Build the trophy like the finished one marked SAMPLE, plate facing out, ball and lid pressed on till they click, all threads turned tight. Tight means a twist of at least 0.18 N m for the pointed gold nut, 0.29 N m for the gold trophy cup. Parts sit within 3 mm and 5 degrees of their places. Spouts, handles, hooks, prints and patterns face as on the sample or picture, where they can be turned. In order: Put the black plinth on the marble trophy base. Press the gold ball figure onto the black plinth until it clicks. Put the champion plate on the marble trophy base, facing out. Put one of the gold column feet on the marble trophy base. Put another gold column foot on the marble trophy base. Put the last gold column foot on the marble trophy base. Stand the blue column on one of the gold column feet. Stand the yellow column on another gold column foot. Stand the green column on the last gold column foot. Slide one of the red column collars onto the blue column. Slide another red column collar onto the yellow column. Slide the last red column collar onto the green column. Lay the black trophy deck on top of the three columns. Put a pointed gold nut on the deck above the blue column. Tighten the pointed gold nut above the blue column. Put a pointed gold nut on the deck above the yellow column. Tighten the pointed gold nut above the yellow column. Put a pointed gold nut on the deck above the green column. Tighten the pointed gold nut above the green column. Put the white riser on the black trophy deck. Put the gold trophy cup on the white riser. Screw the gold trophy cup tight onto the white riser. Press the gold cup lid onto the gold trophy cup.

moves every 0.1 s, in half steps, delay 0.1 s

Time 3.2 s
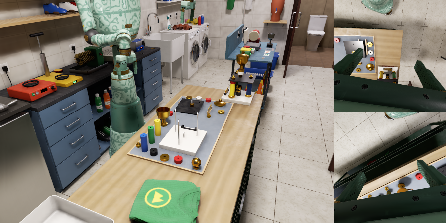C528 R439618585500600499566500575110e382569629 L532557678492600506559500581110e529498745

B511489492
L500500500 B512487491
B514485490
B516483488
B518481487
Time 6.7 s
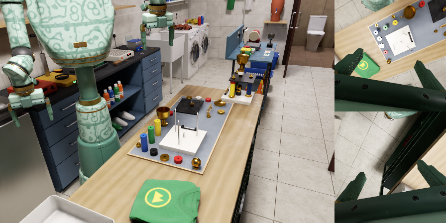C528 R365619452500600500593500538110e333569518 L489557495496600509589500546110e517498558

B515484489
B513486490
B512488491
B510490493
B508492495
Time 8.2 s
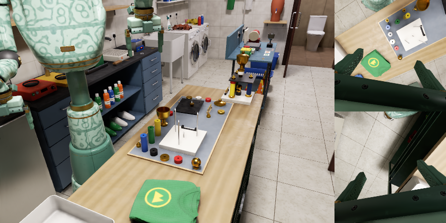C528 R352621440500600500594500533110e325572507 L479560475496600509591500541110e510500537

R502536501e500536500 L500536500e500534500
R500542500e500540500 L500544500e500540500
R499550502e497542500 L500550500e500544500
R499548502e497542500 L499548502e500544500
R500544500e498542499 L499544502e500542500
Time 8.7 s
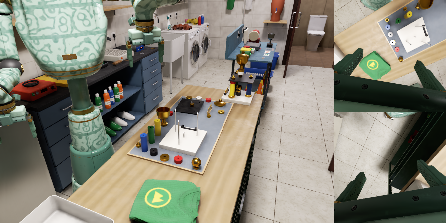C528 R352631440500600500594500533110e324580507 L479570475496600509591500541110e510509537

R500540500e500542500 L500540500e500540500
R500540500e500542500 L500540500e500540500
R500542500e500542500 L500540500e500542500
R500542500e500542500 L500542500e500542500
R499540502e500542500 L499540502e500542500
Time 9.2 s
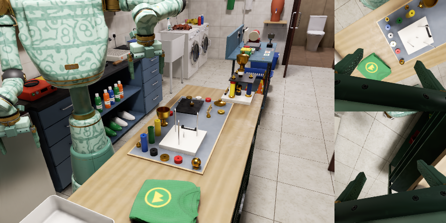C528 R353644440500600500594500533110e324593507 L479583475496600509591500541110e510522537

R499540502e500542500 L499542502e500540500
R500540500e500542500 L499540502e500540500
R500540500e500542500 L500540500e501542498
R500538500e500542500 L500538500e501540498
R499542502e500542500 L500542500e501542498
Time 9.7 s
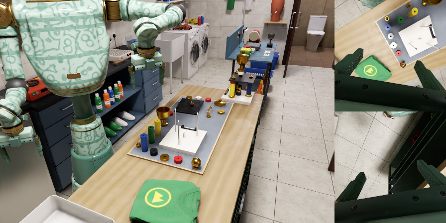C528 R352654440500600499594500533110e324602507 L479593475496600509591500541110e510531537

R499542502e500542500 L499542502e501542498
R499540502e500542500 L499540502e501542498
R500540500e503542500 L500538500e501540498
R500542500e501542498 L500542500e501540498
R500540500e500542500 L502542501e503540500
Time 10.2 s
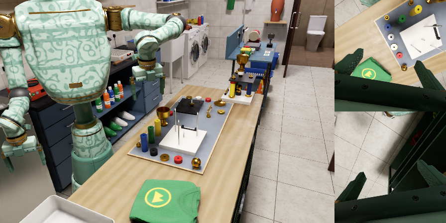C528 R352665440500600500594500533110e324614507 L479604475496600509591500541110e511542536

R500542500e500542500 L502542501e503542500
R499540502e500542500 L499540502e501542498
R499540502e500542500 L499540502e501542498
R500540500e500542500 L500540500e501540498
R502540501e501542498 L500540500e503540497
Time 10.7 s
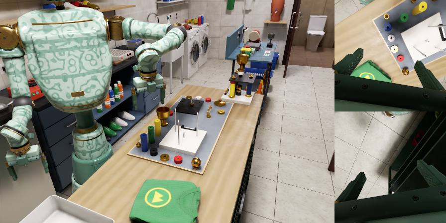C528 R352677440500600500594500533110e324627507 L479616475496600509591500541110e511555536

R500540500e501542498 L500540500e503542497
R500540500e500542500 L499540502e503542497
R500540500e501542498 L499540502e503540497
R499540502e500542500 L500538500e503540497
R499540502e500542500 L500538500e503540497
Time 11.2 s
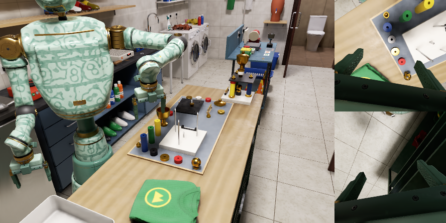C528 R352688440500600500594500533110e324638507 L479627475496600509591500541110e512566536

R500538500e501542498 L499540502e504542498
R500536500e503542500 L499536502e504540498
R500530500e506544500 L500530500e504536498
R500522500e504536501 L500520500e504528498
R500512500e503522500 L499512502e503518500
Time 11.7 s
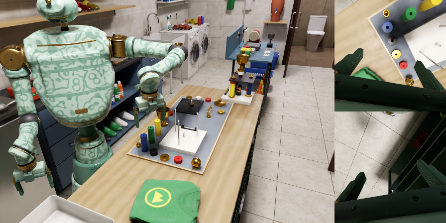C528 R352697440500600500594500533110e325649507 L479636475496600509591500541110e513576535

L499504502
hold
hold
hold
L500520503500500500460
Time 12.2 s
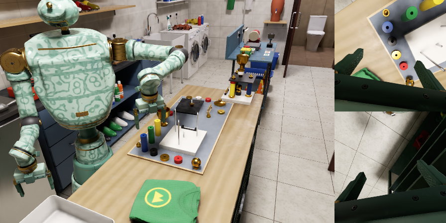C528 R352698440500600499594500533110e325650507 L479637475496600509591500541110e513577535

L502544507500500500460
L502574513500500500460
L503596515500498500479
L503600515
L502588513
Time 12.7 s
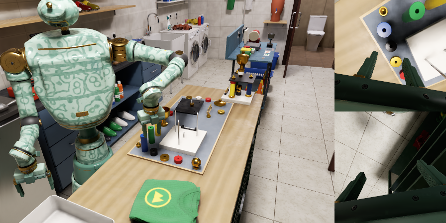C528 R352698440500600499594500533110e325650507 L479657478496599509591500542053e513585537

L502564507
L502542504
L499520502
hold
hold
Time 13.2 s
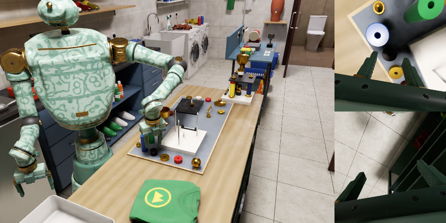C528 R352698440500600499594500533110e325650507 L479667479496600509591500542053e512590537

L500498500
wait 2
L500514500
L500530500
L500538500
L503538500
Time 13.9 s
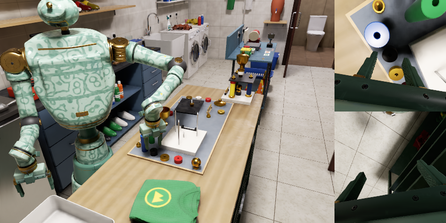C528 R352698440500600499594500533110e325650507 L479671479496600509591500542053e511592536

L502534501
L499526502500500500500
L499514502
L500504500
hold
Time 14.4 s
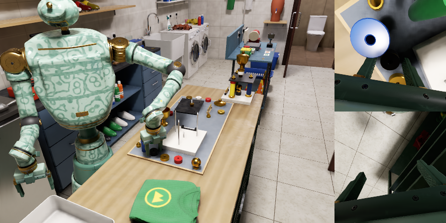C528 R352698440500600499594500533110e325650507 L480678479496599509591500542053e510595535

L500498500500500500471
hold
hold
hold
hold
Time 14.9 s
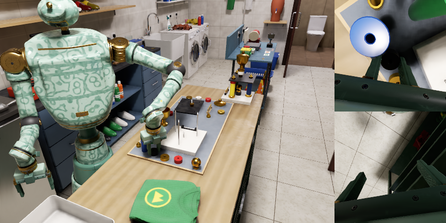C528 R352698440500600499594500533110e325650507 L480678479496599509591500542035e510595535

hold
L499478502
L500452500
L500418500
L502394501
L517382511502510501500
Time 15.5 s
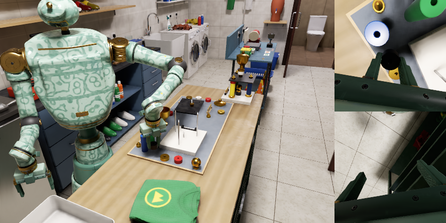C528 R352698440500600500594500533110e325650507 L480665479496600509591500542035e511591536

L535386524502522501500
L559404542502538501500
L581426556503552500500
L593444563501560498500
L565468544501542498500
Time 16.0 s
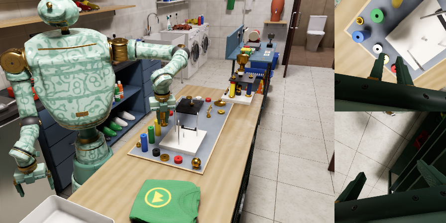C528 R352698440500600500594500533110e325650507 L494640488499600509599500512024e516579550

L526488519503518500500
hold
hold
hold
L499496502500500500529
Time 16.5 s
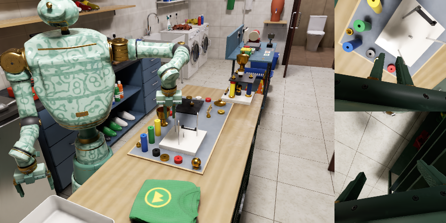C528 R352698440500600500594500533110e325650507 L500637492500599511600500498024e517577557

L494482498500496500500
L488476490500492500500
L468514473500476500500
L448562459500462500500
L438590450500454500500
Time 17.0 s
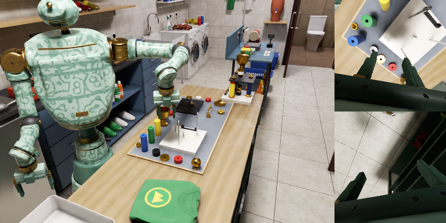C528 R352698440500600499594500533110e325650507 L494641487498599511599500515053e516578550

L438596450498454499500
L450596463498464499500
L467588477497476500500
L483568489497486500500
L495546496
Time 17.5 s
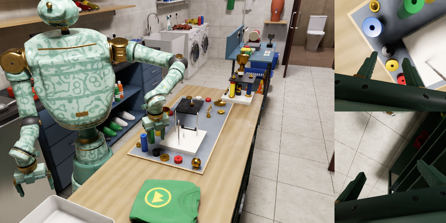C528 R352698440500600499594500533110e325650507 L483664478496599510591500542053e512589537

L498522499
hold
hold
hold
L500514503
L499530502
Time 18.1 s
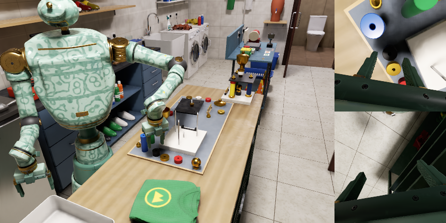C528 R352698440500600500594500533110e325650507 L483667478496600509591500542053e512591537

L500540500
L500540500
L500534500
L500526500
L500514500
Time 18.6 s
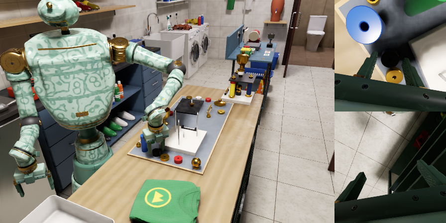C528 R352698440500600500594500533110e325650507 L483676478496599509591500542053e510595536

hold
hold
L500498500500500500471
hold
hold
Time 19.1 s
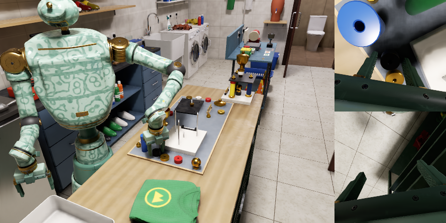C528 R352698440500600499594500533110e325650507 L483678478496600509591500542035e510596536

hold
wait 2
L499480502
L499456502
L500426500
L500402500
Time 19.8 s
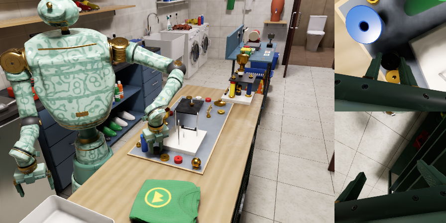C528 R352698440500600500594500533110e325650507 L482673478496600509591500542035e511594537

L502388501500502500500
L508384506502506501500
L524390521502518501500
L546402536502532501500
L568428553502546501500
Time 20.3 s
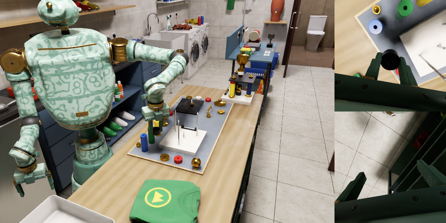C528 R352699440500600500594500533110e325650507 L485646480496600508593500537035e515581542

L583454563501556498500
L589470568501562498500
L589478568501564498500
L586500565501560498500
L579530559501554498500
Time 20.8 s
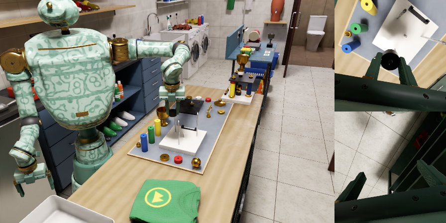C528 R352698440500600500594500533110e325650507 L508633497502600509598500482035e516575566

L553570537500536500500
L523598517500516500500
L506602505
L500588500
L497562500
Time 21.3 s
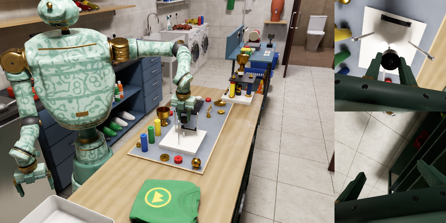C528 R352698440500600500594500533110e325650507 L517651504503600509592501461035e516578569

L497540500
L498518499
L500506500
hold
hold
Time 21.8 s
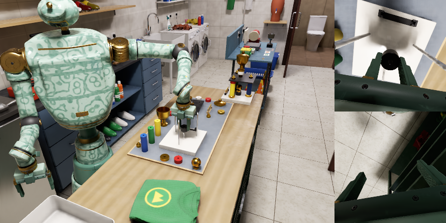C528 R352698440500600500594500533110e325650507 L517661504504600509592500461035e516581567

hold
hold
L497498500
hold
hold
L500498500
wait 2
L497504500
L497510500
